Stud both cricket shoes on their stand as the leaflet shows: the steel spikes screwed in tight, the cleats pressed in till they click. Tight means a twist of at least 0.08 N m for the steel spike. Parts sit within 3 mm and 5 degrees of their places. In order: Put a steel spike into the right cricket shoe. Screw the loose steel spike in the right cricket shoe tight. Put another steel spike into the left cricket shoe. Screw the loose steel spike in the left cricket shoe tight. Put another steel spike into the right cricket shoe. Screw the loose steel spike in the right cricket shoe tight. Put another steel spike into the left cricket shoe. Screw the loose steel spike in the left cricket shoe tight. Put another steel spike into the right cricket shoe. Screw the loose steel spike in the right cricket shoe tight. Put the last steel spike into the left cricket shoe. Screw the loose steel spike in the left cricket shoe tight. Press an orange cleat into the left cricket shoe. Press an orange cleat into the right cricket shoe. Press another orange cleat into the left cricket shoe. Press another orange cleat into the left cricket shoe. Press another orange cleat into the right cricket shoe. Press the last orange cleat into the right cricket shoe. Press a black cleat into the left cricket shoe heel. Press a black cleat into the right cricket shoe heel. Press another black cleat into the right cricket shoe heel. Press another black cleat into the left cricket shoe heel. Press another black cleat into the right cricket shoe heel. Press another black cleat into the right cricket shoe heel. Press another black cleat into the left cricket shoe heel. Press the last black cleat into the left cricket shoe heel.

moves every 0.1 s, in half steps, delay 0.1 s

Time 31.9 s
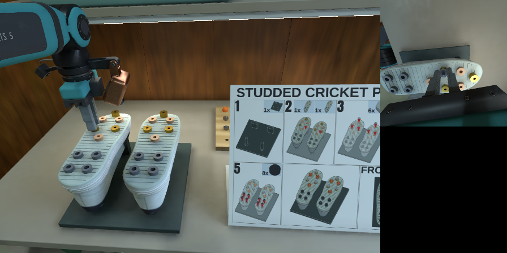C534 R436578381500600500505500600018

R500496498500622500500
R499496498500620500500
R499496498500620500500
R500496497499614501500
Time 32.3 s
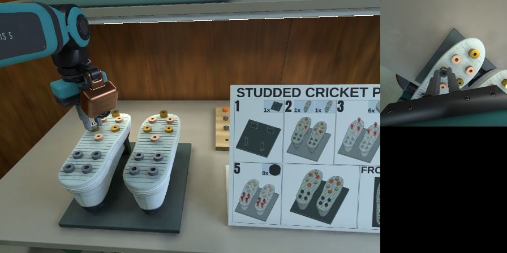C534 R436578381500600500576500565018

R500496497500578503500
hold
hold
R501496498500500500500
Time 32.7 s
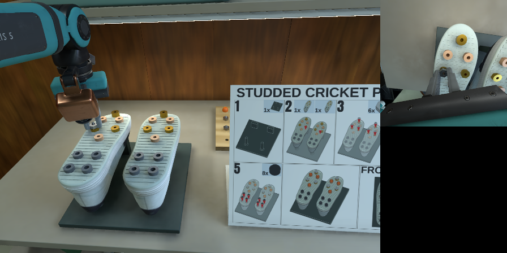C534 R436578381500600500596500526018

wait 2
R501496498500456500510
R501496498500410500509
R499496497500382500500
R499498497500380500500
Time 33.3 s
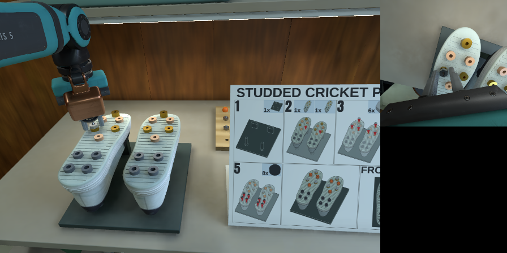C534 R436577381500600500586500551027

R500498497501380499500
R502498499502378499500
R499498498500378500500
R500498498500378500500
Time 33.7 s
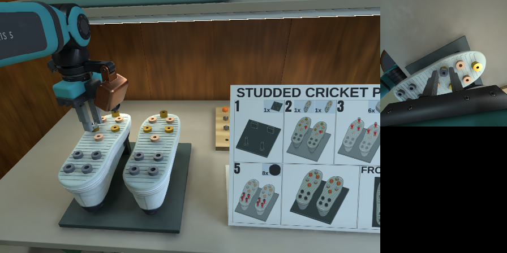C534 R436577381500600500523500597027

R500498498500380500500
R500498498502380500500
R501498498502380501500
R499498497500378500500
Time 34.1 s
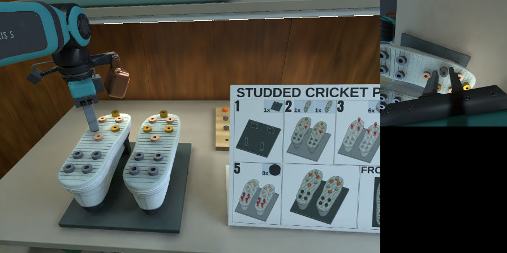C534 R436577381500600499446500584027

R500498497500378500500
R499498498500378500500
R501498497501380502500
R500498498502380500500
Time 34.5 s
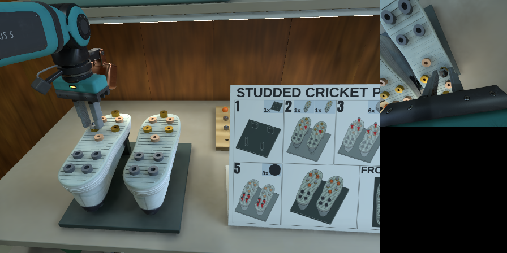C534 R436577381500600499402500519027

R500498498502380500500
R500498498500378500500
R501498498500378500500
R501498498500380500500
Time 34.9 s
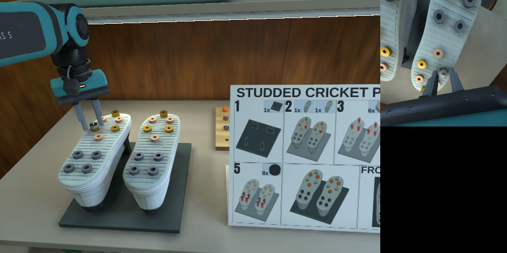C534 R436577381500600500418500443027

R500498497500380500500
R499498498500380500500
R500498500500378500500
R500498500500378500500
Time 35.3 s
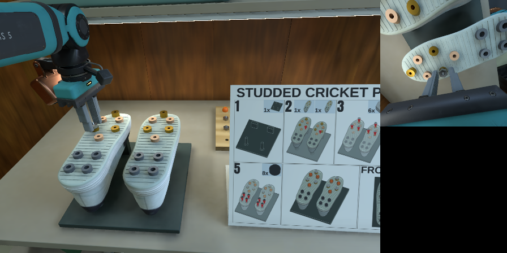C534 R436577381500600500485500401027

R500498498498380500500
R500498498498388500500
R501498498500424500500
hold
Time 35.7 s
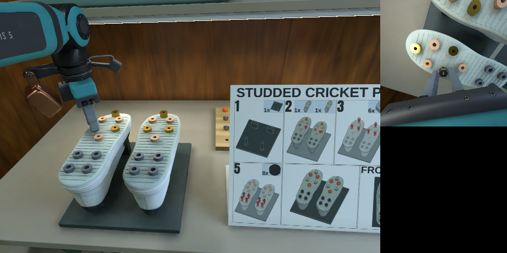C534 R436577381500600500559500420027

R500498497500492500500
hold
hold
hold
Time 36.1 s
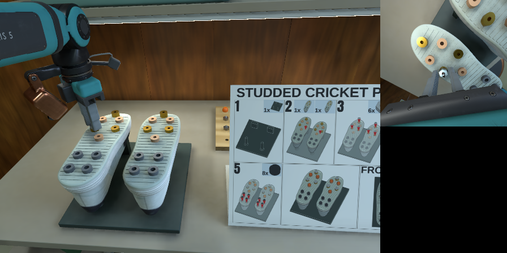C534 R436577381500600500571500430027

R500498497500544500486
R500498497500586500500
R500498497500612500500
R501498498500614500500
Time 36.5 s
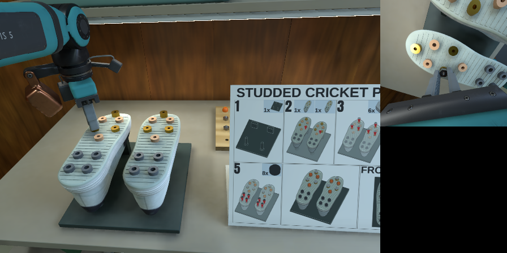C534 R436577381500600500543500410018

R501498498500614500500
R500498498500616500493
R500498498500616500504
R500498498500614500500
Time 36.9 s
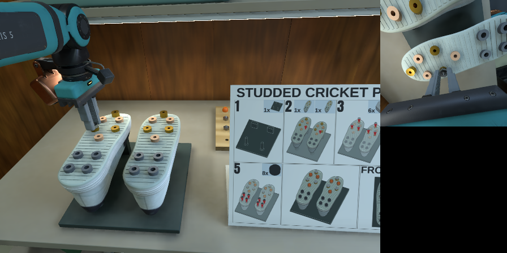C534 R436577381500600500468500405018

R501498497500614500500
R501498497500614500500
R500498497500614500500
R499498497500614500500
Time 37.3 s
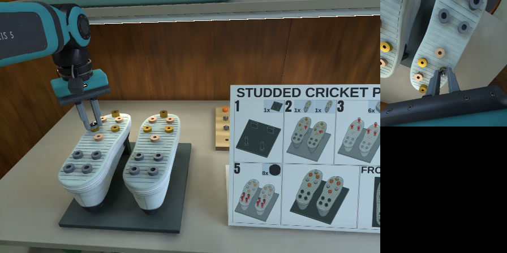C534 R436577381500600500412500453018

R499498497500614500500
R501498496500614500500
R500498496500614500500
R499498496500614500500
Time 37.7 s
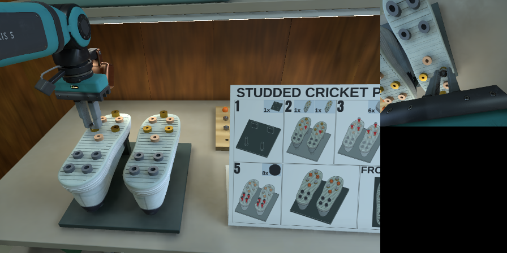C534 R436577381500600500404500527018

R499498498500608500500
R501498497500600500500
R500498497500588500500
R500496497500578500500
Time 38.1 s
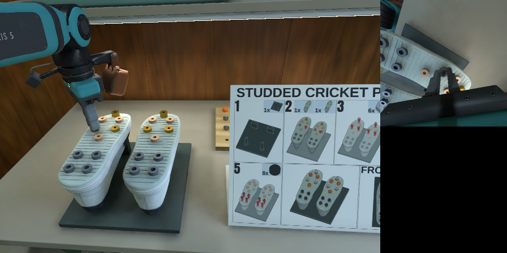C534 R436578381500600500444500583018

R499496497500564500500
R499496497500552500500
R499496497500540500500
R498496498500528500500
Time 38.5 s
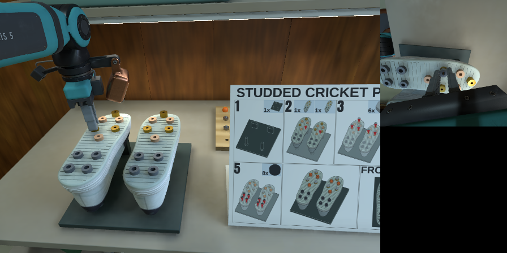C534 R436578381500600500481500598018

R500496498500516500500
hold
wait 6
R500494498500504500500
R500494498500510500500
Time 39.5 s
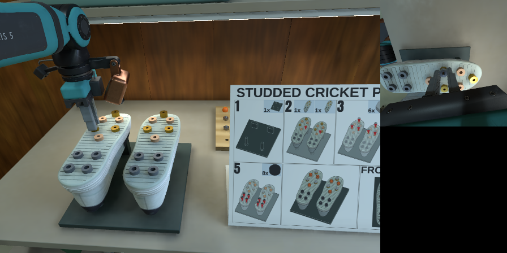C534 R436578381500600500491500600018

hold
hold
hold
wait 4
R500492498500502500510
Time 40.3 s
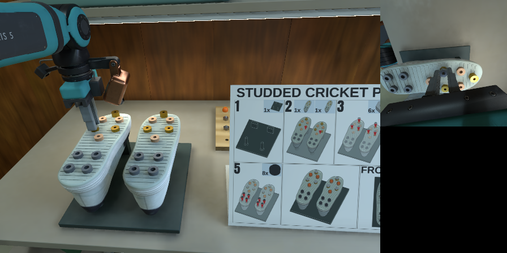C534 R436578381500600500494500600018

R500492498500502500509
R500490498
R500492498
R500486498
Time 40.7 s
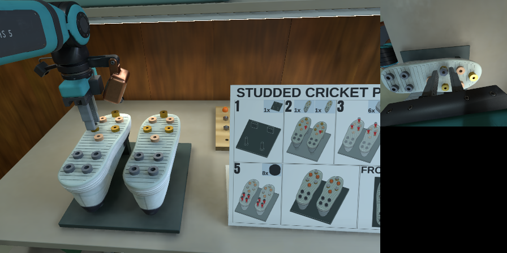C534 R436576381500600500495500600027

R500478498500500500505
R500476498
R500478498500492500500
R500486498500454500500
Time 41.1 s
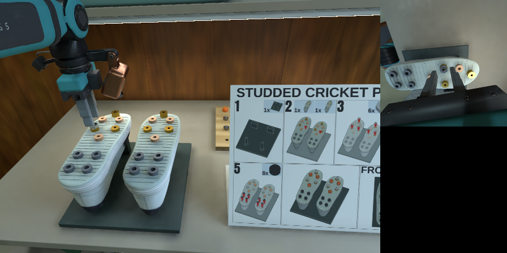C534 R436573381500600500495500600032

R500492498500412500500
R498496498500384500500
R499498497500376500500
R499498497500374500500
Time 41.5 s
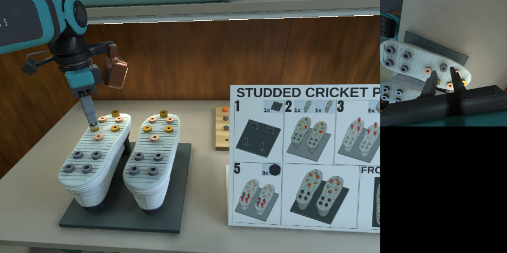C534 R436572381500600500441500581032

R501498499500382500500
R510494503501418502500
R523492512503460501500
R545488524504482501500
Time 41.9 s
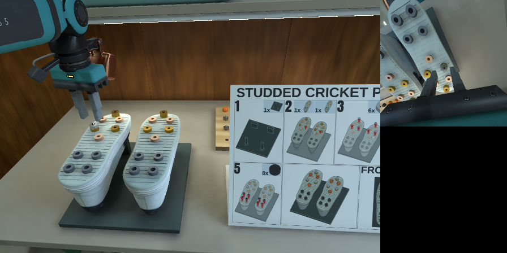C534 R437571382500600500404500527032

R566488536504484501500
R586492549506478501500
R599498555508476500500
R607504555510474498500
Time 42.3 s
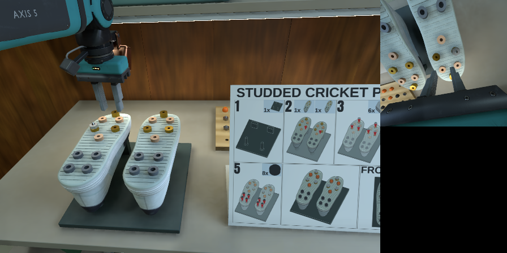C534 R450570389499600503401498515032

R609508553510474497500
R609514551510472497500
R608518548510472498500
R610526543510470496500
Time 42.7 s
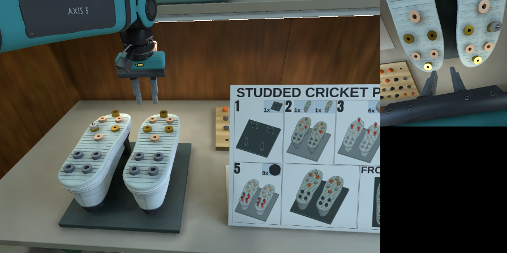C534 R471572400498600509400498496032

R610532537510470495500
R608542526511470495500
R607550517509470493500
R606556513508470493500
